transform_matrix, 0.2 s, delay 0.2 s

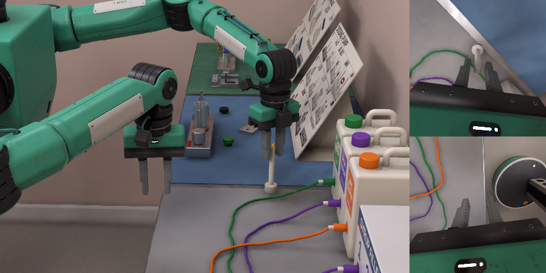R 449 -318 156, 0 1 -100, -100 -9 0, 31. L 688 -35 102, 0 1 -100, 82 57 0, 26. Base. Camera 589 -1461 760, -4 92 -40, 100 4 0
right matrix: 0.088 -0.996 0.001 0.449 -0.996 -0.088 0.012 -0.318 -0.012 -0.002 -1.000 0.156; gripper: 0.031
left matrix: -0.568 0.823 -0.002 0.688 0.823 0.568 0.007 -0.035 0.007 0.003 -1.000 0.102; gripper: 0.026
base: 0.000 0.000 0.000

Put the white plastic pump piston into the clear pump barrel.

left matrix: -0.567 0.824 -0.001 0.688 0.824 0.567 0.006 -0.036 0.006 0.002 -1.000 0.097
